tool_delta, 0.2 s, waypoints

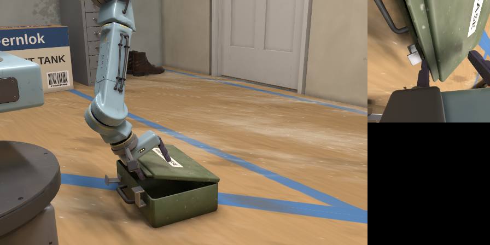R -111 422 914, 39 90 19, 80 -43 41, 71. Camera 559, 0 30 95, 100 1 0

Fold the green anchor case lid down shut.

R500492509499501500500
